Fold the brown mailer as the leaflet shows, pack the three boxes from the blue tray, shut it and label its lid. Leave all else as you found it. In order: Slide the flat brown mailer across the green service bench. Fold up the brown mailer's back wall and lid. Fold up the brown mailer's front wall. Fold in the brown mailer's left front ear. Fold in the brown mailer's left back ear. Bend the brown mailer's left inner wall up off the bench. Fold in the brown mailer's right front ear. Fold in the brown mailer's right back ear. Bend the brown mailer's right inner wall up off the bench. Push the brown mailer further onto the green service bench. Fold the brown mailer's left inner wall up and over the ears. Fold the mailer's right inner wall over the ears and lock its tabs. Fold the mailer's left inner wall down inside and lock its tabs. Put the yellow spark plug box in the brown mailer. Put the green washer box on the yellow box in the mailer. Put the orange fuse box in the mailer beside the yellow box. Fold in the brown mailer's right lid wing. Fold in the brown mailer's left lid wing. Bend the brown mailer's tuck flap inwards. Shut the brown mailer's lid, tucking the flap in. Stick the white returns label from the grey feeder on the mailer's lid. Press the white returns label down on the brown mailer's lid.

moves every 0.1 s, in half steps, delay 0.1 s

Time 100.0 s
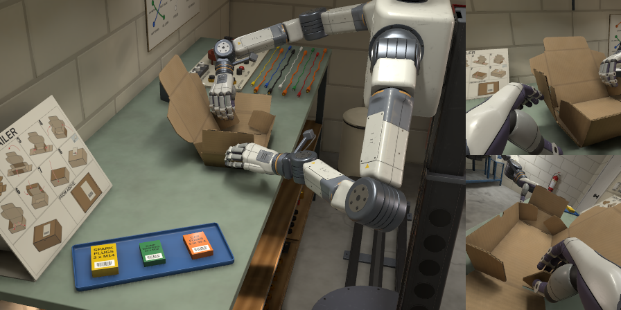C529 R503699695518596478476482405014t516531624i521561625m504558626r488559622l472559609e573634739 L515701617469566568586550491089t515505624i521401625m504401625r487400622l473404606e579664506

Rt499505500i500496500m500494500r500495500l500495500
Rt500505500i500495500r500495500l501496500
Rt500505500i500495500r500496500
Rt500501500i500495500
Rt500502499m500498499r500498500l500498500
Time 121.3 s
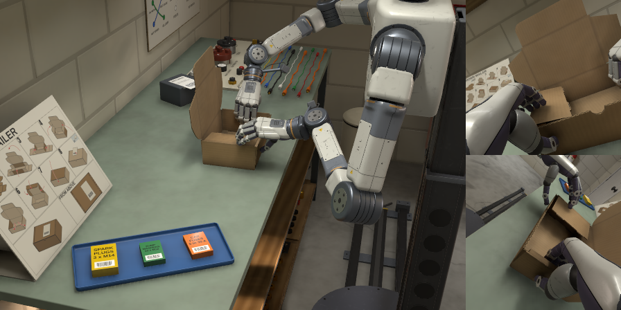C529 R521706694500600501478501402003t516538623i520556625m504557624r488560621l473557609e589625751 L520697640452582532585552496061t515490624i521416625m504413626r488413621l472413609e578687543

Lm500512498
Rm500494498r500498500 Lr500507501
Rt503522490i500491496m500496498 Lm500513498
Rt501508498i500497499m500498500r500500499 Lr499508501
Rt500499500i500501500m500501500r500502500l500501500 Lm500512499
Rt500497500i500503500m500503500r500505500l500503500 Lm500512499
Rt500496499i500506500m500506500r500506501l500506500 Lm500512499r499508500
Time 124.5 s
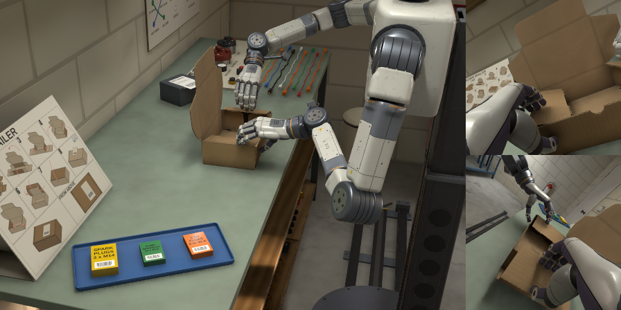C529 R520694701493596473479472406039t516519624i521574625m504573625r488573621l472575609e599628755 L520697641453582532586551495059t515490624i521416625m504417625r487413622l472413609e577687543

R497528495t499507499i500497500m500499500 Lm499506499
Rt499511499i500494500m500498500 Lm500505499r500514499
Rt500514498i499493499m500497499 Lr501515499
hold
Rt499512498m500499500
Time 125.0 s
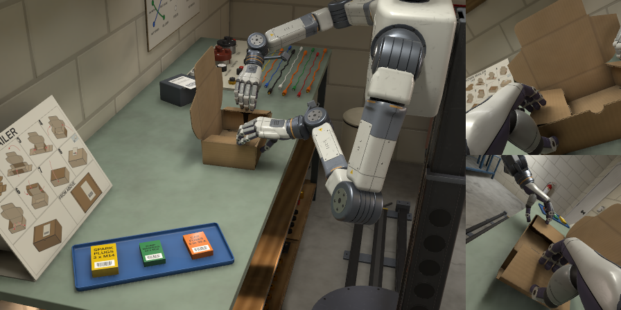C529 R520694701494596473479472406033t516523624i521574625m504570624r488573621l472575609e598628755 L520697640452582532586551495059t515490624i521416625m504416625r488413621l472413609e577687543

Rt499507499i500494499 Lm499505500r500516499
R497528497t499502500i500496500m500501501
R497532497t499500500i500497500 Lr500517499
Rt499499500m500501500 Lm499504500
Rt499498501i499498500m500502500
Lr500518499
hold
Lr500519498
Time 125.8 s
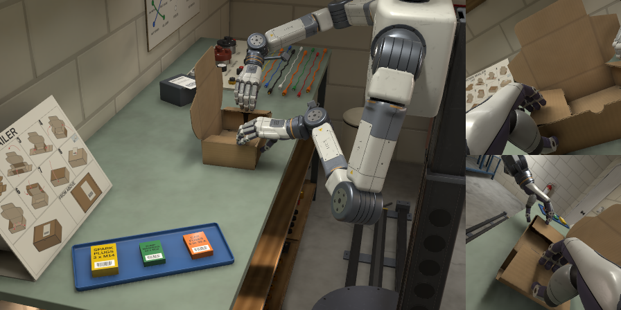C529 R520694701493596472479471406033t516524624i521573625m504572625r488573621l472575609e598628755 L520697640453582532586551495059t515490624i521416625m504417625r487413622l472413609e577687543

hold
R503522495502502499500t499497501i500501501m500503501r500502500l500502500 Lm499503500
R511504495502506499500t499488501i500509501m500510501r500510501l500509501 L498522501r501519498
R514492498501508498500t499480501i500517501m500512501r500515501l500515500 Lr501519498
R511486501t500479500i500519500m500516500r500515500l500515498 Lm499501500r501519498
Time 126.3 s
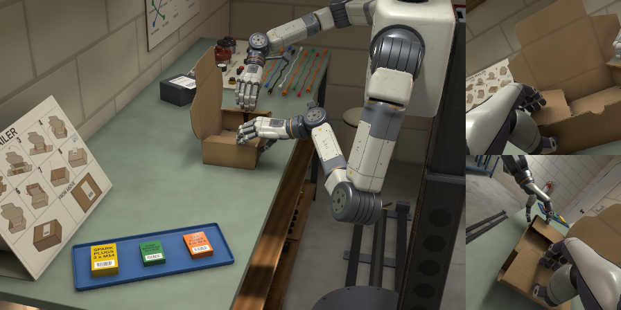C529 R522693701493596473476472407050t515515625i521581626m504580626r488582622l472585610e601627756 L519697640452582532586551495058t515490624i521416625m504418625r487415621l472413609e577687543

R502484506t500486499i500512499m500513499r500511499
R500490506498500501500t500494500m500508500 Lm499500500
R498498507492500502500t500498500i500501500m500503500l500503499
R500504508488500503500 Lm499499500r500519498
R501508510483500505500
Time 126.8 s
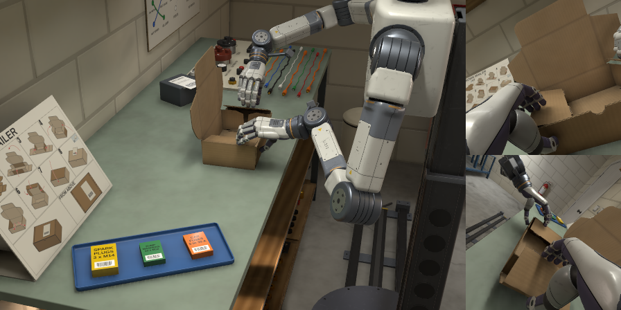C529 R523691702492595469476468408075t515502624i521592625m504592625r488593621l473593608e603627756 L519697640452582532586551495058t515490624i521416625m504418625r488414621l472413609e577687543

R501514510477500506500 Lr500520499
R498518509469500508500 Lm499499501
R499522504465498509500
R499524502461500510500 Lm500499501r501520498
R498524501461500508500
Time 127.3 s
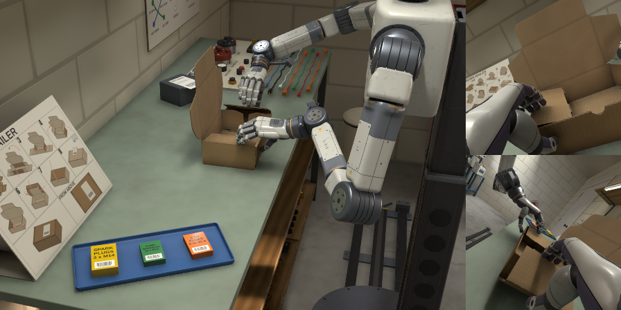C529 R523694703486583446480444420075t515502624i521592625m504592625r488593621l473594607e604635754 L519697640452582532586552495059t515490624i521416625m503416625r487415622l472413609e577687543

R498524499461500508500 Lm500499500
R495520495465500509500
R495516495475500507500
R497508497486500504500
hold
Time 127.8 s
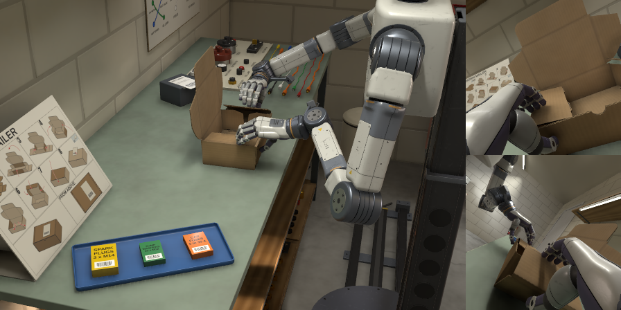C529 R523697701481566427484425436075t515502624i521592625m504592625r488593621l473594607e602645749 L519697640452582532586552496060t515490624i521416625m504415625r488415622l472413609e577687543

Lr500520497
hold
R496502499498500501500t500506500i500495500m500495500r500495500l500496502 Lr500521497
R493502487488500503500
R490502476484500502500i500495500m500495500r500495500l500496501 Lm500500501
R489500466501500498500t500501500i500495500m499500500r500495500l500494501
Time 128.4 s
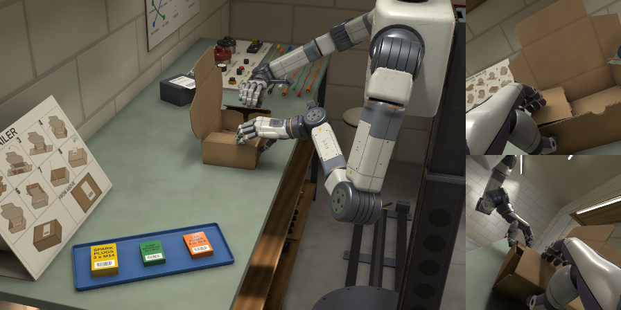C529 R522697699480561423485421441068t515505624i521588625m504588625r488588621l473590609e601648748 L519697640452582532586552496060t515490624i521416625m504415625r488415621l472413609e577687543

R488496462527500493500t500499500i500495500m500502500r500495500 Lm500501501
R488494462541500489500i500495500r500495500l500495500 Lm500501500
R488498464543500489500i500495500r500495500l500496500
R489502468541500489500i500495500r500495500l500497500e486452516
R491510467546500488500i500495500r500495500l500496500 Lm500502500
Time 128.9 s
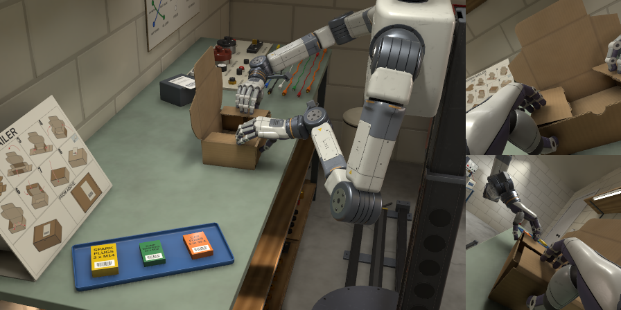C529 R520697690486582444479443421067t515503624i521580625m504590625r488580621l473582609e600638752 L519697640452582532586552496060t515491624i521416625m504415626r488415621l472413609e577687543

R493536475566496483500i500495500r500495500
R495556483578494482500i500495500r500495500l500497500
R495548495562494486500t501510501i500498500m500498500r500501500l500502500 Lr500520498
R497526503537498492500i500499500r500503500l500502500
R500514508522500496500t500509500i500498500m500497500r500502500l500501500
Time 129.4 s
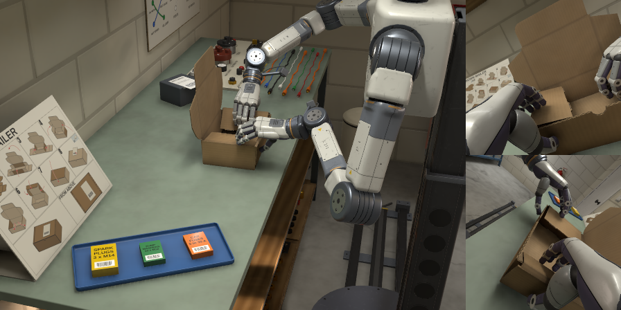C529 R520706688498599490478490403058t515509625i521576625m504589625r488577622l473580610e588626751 L519697640452582532586552495060t515491624i521416625m504415626r488415621l472413609e577687543

R500510508514500498500t500506500i500496500m500496500r500499500l500498500 Lm500503499
R500508506508500498500t500505499i500495499m500495499r500497500l500496500
R500508506t500505499i500494499m500495499r500495500l500495500
R500506508504500499500t500505499i500493499m500495500r500495500l500495500
R501504510506500498500t500504500r500496500l500496500 Lr499520498
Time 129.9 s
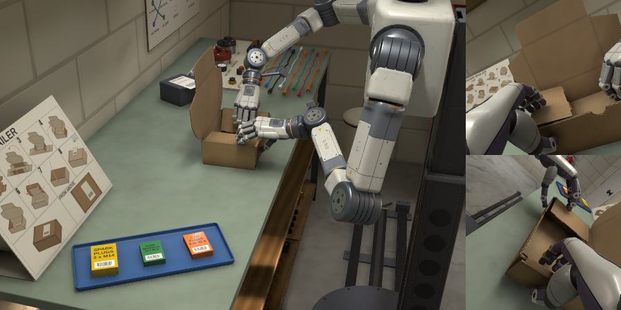C529 R520708690499600497478497403044t515518624i521572625m504582625r488573622l473575609e586624750 L519697640452582532586552495060t515491624i521416625m504415625r488415621l472413609e577687543

R500502508506500498500t500504500i500494500m500497500r500497500l500497500
R500502508506500498500t500504500i500494500m500497500r500497500l500497500
R498502507i500494500m500497500r500497500l500497500
Rt500503500i500493499m500496500r500496500l500496500 Lm500502500
R499502502t500504500i500493499m500496500r500496500l500496500
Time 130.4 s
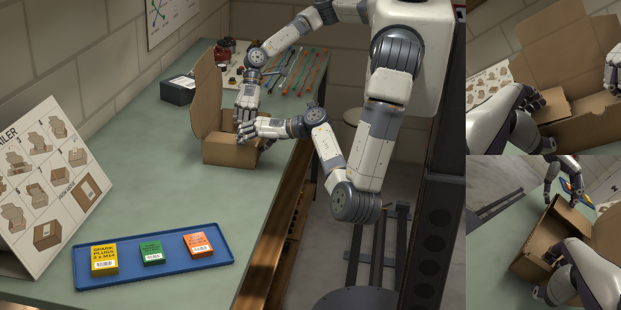C529 R520708692500600501478501403034t516523624i521567626m504577625r488568622l473570610e586623750 L519697641452582532585552495060t515490624i521416625m504416625r487415622l472413609e577687543

Rt500506499i500493499m500496500r500496500l500496500 Lm500502501
R498502501t500507499i500492499m500496500r500497500l500497500 L498502501500500500500r500520498
Rt500507498i500492498m500496499r500497500l500497500
Rt500508498i499492498m500496499r500497500l500497500 Lm499501500
Rt500510498i499493498m500496500r500497500l500497500 L501508502r501512498
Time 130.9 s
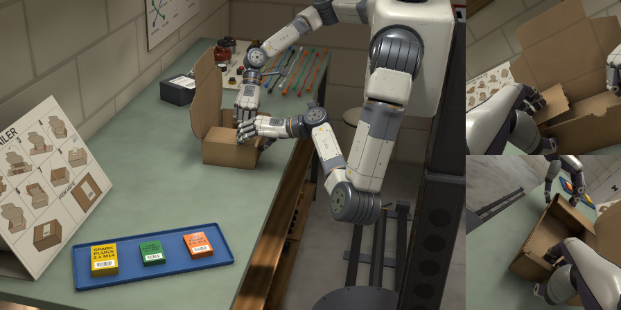C529 R520708692500600501478501403022t516528623i521560625m504571624r488563622l472565610e586623751 L519696640450581531584554495061t515492624i521416625m504417626r486422622l472413610e577687543

Rt500511498i500494499m500497500 Lr501511498
Rt501512497i500494499m500497500r500498500l500498500 Lr502509498
R498500499t501514496i500493498m500497499r500498500l500498500 L502512501t500497500m500499500r502508498
R498500501t501515496i499492498m500496500r500497500l500497500 L502522501502500491500r502507498
R499500502t501516496m500497500 L505530503501500487500t500496500r502505499
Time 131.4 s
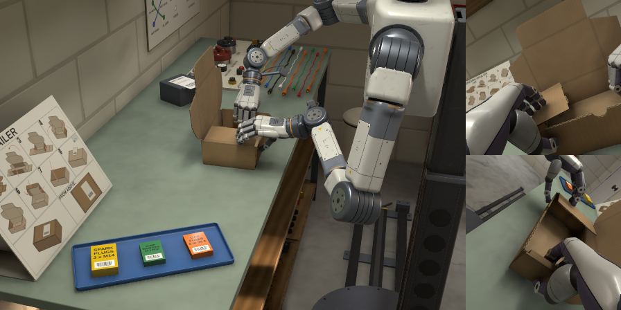C529 R520708693500600501478501403013t516532623i521554624m504566624r488559622l472561610e586623751 L519696640451581532585553496061t515492624i521416625m504416625r486421621l472413610e578687543

R499500502t501517495i500493498m500497500r500498500l500498500 L505532503501500487500r502505500
Rt502518494i500492497m500496499r500497500l500497500 Lt500499500
Rt502518494i500490497m500496499 Lt500501500r502508501
Rt502519493i499489496m500496499r500497500l500497500 Lm500504499
Rt502521492i499487495m500497499
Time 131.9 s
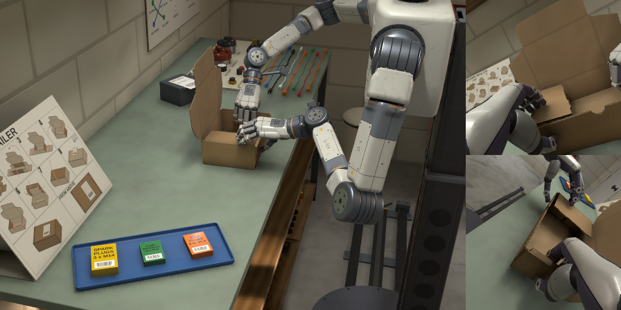C529 R521708694500600501478501403007t515535623i521554625m504560623r488556622l472557610e586623751 L520697640452582531586552496060t515490624i521416625m504413625r488416620l472413610e578688543

R497500497499498498500t502522491i499486495m500497499r500497500l500498500 Lt500501500m499505499r501508502
Rt503524491i499485495m500497500r500496498l500498500 Lm499505500
Rt503525490i498484494m500497500 Lm499505500r500508502
Rt503527488i498483493r500496498l500498500 Lm499506500
Rt503528487m500498499r501497499
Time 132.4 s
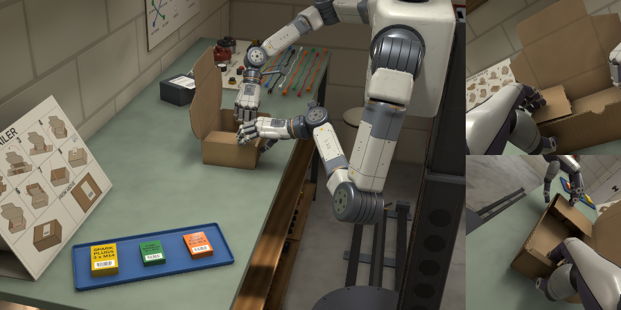C529 R521708693500600501478501402004t514535623i519553626m504556623r487554621l472554610e586623751 L520697640452582531586552497061t515490624i521416625m504414625r488415621l472413610e579688543

Rt504529487i501482492
Rt505530486m500498499l501498499 Lm500507500r500509501
hold
Lm500507499r500508501
Lm500508499
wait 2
R497506497508500498500 Lr499507501
R497510495514500496500t504531485i498481491m500499500l499499500 Lm500508499
R497512495519500495500
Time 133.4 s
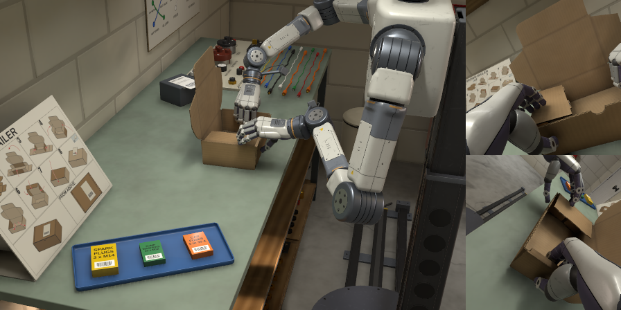C529 R521708693501600504478504402004t516535623i521553626m504555622r488554622l473553609e585622750 L520697640452582531585552497060t515490624i521416625m504415625r488416622l472413610e578688544

R497516495519500495500 Lm500509499
R497518495521500494500
R497522497519500495500
R497522497515500494500
R498524499509500496500 L495526503
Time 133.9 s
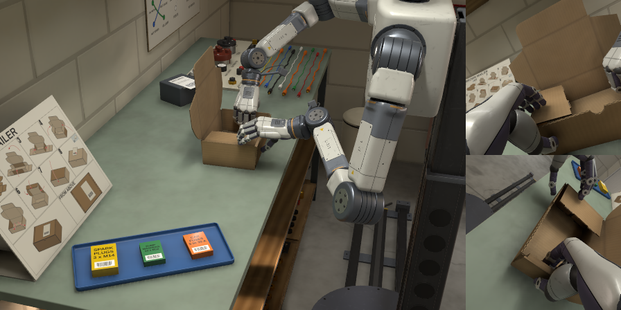C529 R520709693504598520478520404004t516533624i521552625m504554622r488552621l472553609e578618747 L520697640452582531585552496060t515490624i521416625m504415625r487415622l472413610e578688544

hold
hold
hold
R498516501t501518495i499491497 Lm500509499
R498508499t500501500i500499500r500500501 Lr500507500
R498506499t500498500i500502500m500502500r500502500l500502500
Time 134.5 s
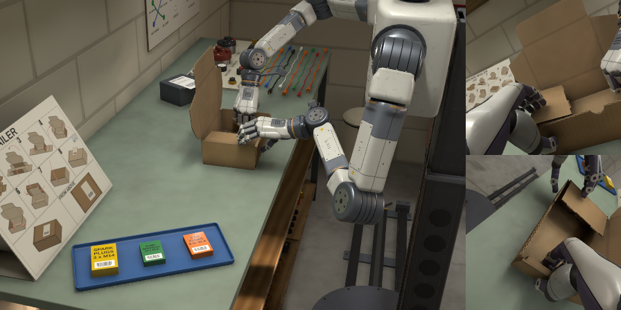C529 R520709692505597522478523405006t515531624i521551625m504554622r488552621l472553609e578617747 L520697640452582531585552496060t515490624i521416625m504415625r487416622l472413610e578688543

R498504499t500497499i500507500m500505500r500505500l500505500 Lm500509500
Rt500496499i500509499m500508501r500507499l500510500
Ri500514499m500507502r500509500l500512500 Lr500506501
Ri500513499m500505502r500509501
Rt500501501i500510500m500503502r499506501l501506500
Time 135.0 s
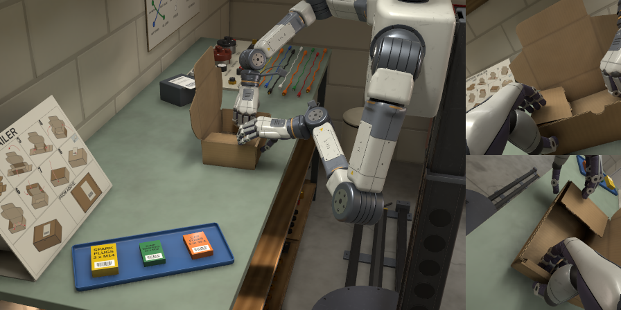C529 R521709692505597523479523405023t515526624i521566624m504563624r488562621l472565609e577617746 L520697640452582532585552496059t515490624i521416625m504416625r487416621l472413610e578688543

Rt500503501i500504501m500503502r499500501l501499500
Rt500509499i500496500m500500501r500497500l500497500 Lr500505501
Rt501515496i500491499m500498499r500497500
Rt502517495i500490498m500496498 Lm500508500
Rt501512496i500495499r500497499
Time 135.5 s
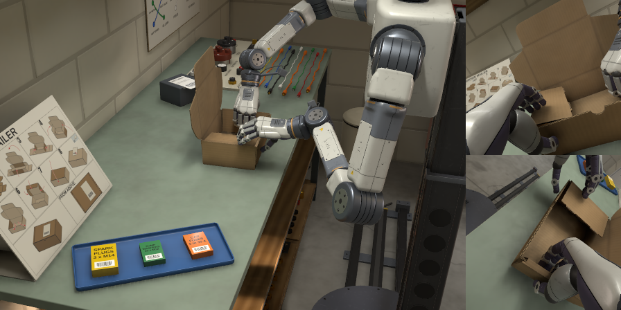C529 R521709693505597523479523405016t515532623i521563624m504563624r487562622l472564609e578617747 L520697640452582531585552497059t515490624i521416625m504416625r487416622l472413610e578688543

Rt501508498i500498500r500498499l500499500
Rt500506499i500500501m500499500 Lm500508499r500505501
R497502497498500501500t501508498i500499500m500499500
R508502498490500503500t502519494i500493498m500496499r500498500 Lm500507499r500504501
R521502501480500503500t504529487i499488495m500494497r500497499
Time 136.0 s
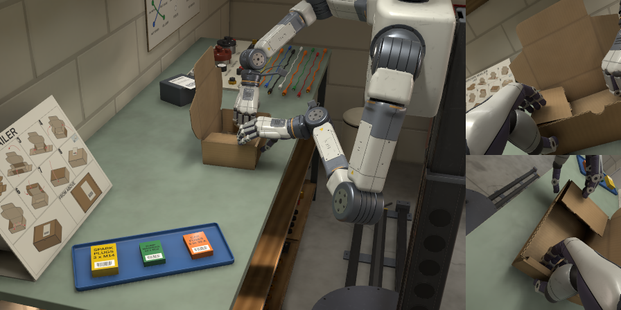C529 R521709693504598521478521405013t514532624i521561624m504561624r487560621l472563609e579617748 L520697640452582531585552497059t515490624i521416625m504416625r488416622l472413610e578688543

R532504502476500504500m500494498
R527504499476500504500t504526488i499490496m500495499r500498499l500498500 Lr501506500
R516504498t504523490i500488496
R505504497i500487495m500494498l500498500 Lm499507500r501507500
R501504496498498501500t504523490i500485495m500493498l500498500 Lr501508500
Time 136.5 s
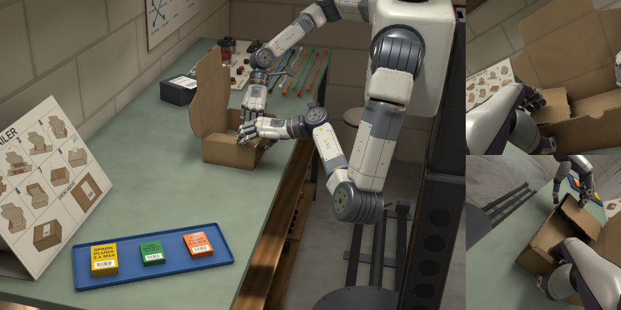C529 R526709693501600507478507403004t515540622i521559624m504558623r487558620l472561609e588621752 L520697640452582531586552496059t515490624i521416625m505416625r487413622l472413610e578688543

Rl500498500
Rm501493497 Lr501508500
R501506498499500498500 Lm499507501r501509500
hold
Lm499506501
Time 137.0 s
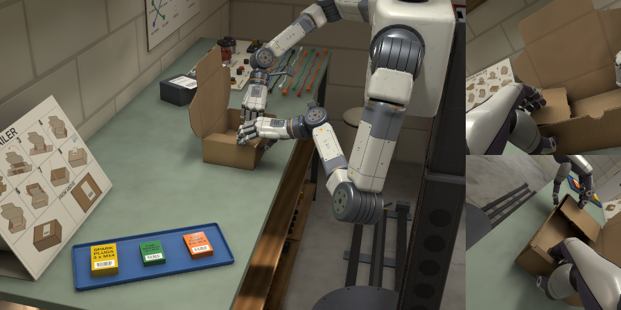C529 R526709693500600507478507403004t515539622i521558624m505557624r487557620l472559609e588621752 L520697640452582532586551496059t515490624i521416625m504417625r487413622l472413610e578688543

Lr501510499
hold
hold
Lm499505500r501511500
Lm499504500
R501504498501500502500t503518493i499490496m500494497r500500501 Lt500489500i500511500m499513500r501503500l500510500
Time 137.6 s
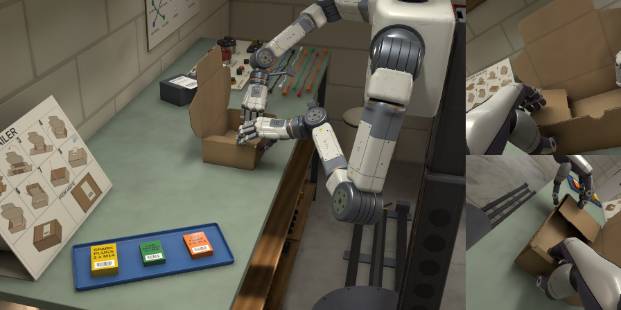C529 R526709693501600507478507403004t515539622i521558624m505557624r487557620l472559609e588621752 L520697640452582532586551496059t515490624i521416625m504417625r487413621l472413610e578688543

R502504499503498512500t502514495i499492497m500495497r500501501 Lt500488500i500512500r500501500l500511500
R504504499508498521500t502511497i500494498m500496498 Lt500501500i500512500m500512500l500510499
R504504501510500530500t502509498r501500500 Li500512500m500513499r500501500l500509499
R506504498511500534500t502507498i500494498m500496498 L498510501i500512500l500511500
R506506500512500536500t501506498i500495498 L502484499i500510500m499513499l500511500
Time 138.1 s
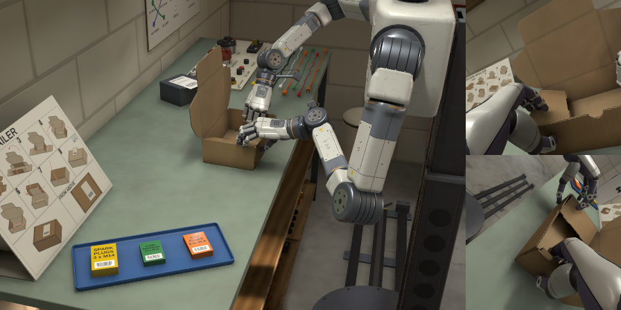C529 R527709693481597513477509403005t515538623i521559624m505558624r488558621l472559609e593619755 L520698640453582532586551496049t515490624i521435625m505417626r487412621l472430609e578688543

R506506498510500529500t501505498m500497498e519492508 L500450500500504494500m499514499l500505500e480496503
Ri500496499r499501500 L497410503499512498500m500514499l500503500e460490504
Rm500497499l500499500 L487406514498528501500m500512500e435480496
R500502500 L474436534495548503500t500493500i500503500m500500499r500501500e416464479
L464470551493562506500t501488499i500504499m500498499e399446462
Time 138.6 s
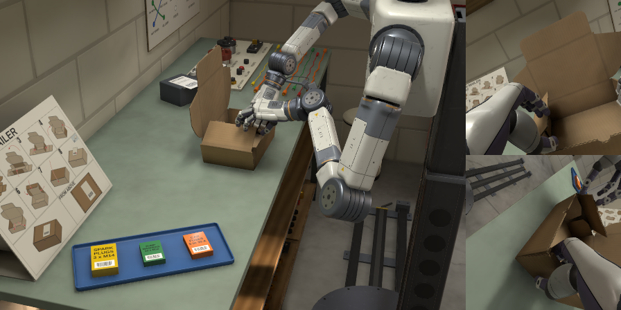C529 R527709693469594517475510404005t515537623i521558624m504557623r487559621l472558609e596618756 L518681644460583538584550479035t515489624i521440625m504436625r487414621l472437609e567684543

L459486556494568508500t501488499m500498499e394432460
L458490559494570508500t500490499i500503499m500502500r500502500e390420467
L458490561494572508500t499497501i500497501m500502501r500504500e387408478
L465496573494570510500t499490501m500504501r500512500e387404503
L477508593497566511500t500490501m500504501r500512500
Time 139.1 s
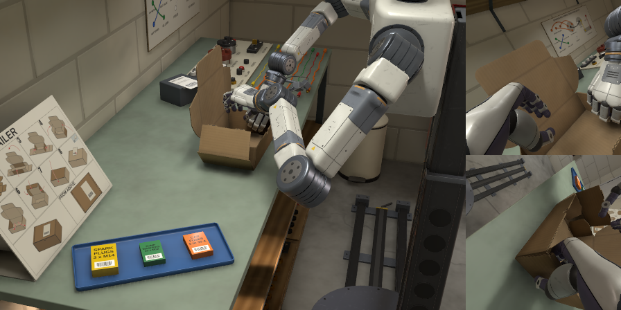C529 R527709693470594517475510404005t515537623i521558624m504557623r487559621l473558609e596618756 L510678660480584550554552434022t515475624i521442625m504436626r487419621l472437609e539664538

L493520614497562511500t500498500m500501500r500515500
L502528628499558511500t501496498i500503499m500504499r500515500
L508536624499552511500t500498499i500500499m500502499r500506500
L509544611499546511500t500492499i500502499m500503499r500506500
L503546582498534509500t501490498i500503499m500502499
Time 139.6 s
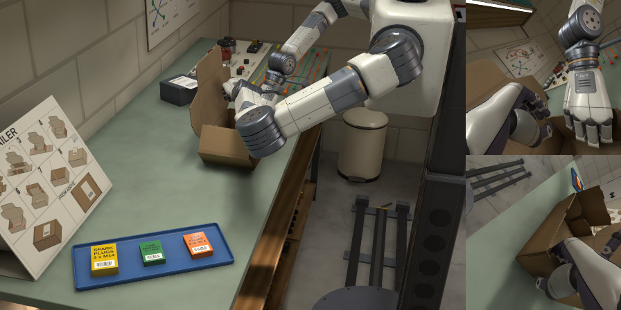C529 R527709693470594517476510404005t515537623i521558624m504557623r487559621l473558609e596618756 L511686689498584554513554417010t515466624i521442625m504440625r487436621l472437609e518642562

L499546542500518506500t501490497i500504499m500502499
L499542513t501494498
R500502500501500502500 L502534499t499507502i500496501m500499501
L502522499t499508503
R500502500 L500518500
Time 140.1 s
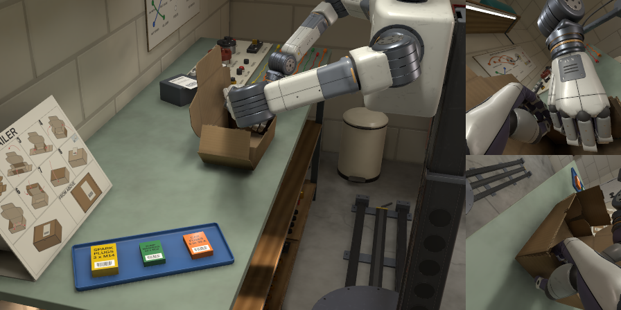C529 R527709693469593517475510404005t515537623i521558624m504557623r487559621l473558609e596618756 L511694694500584554505554416007t515464623i521442624m504441625r487439621l472437609e516638572

L501518502i500497501
L500524500m500499501
L500526500
L500524500496500499500
hold
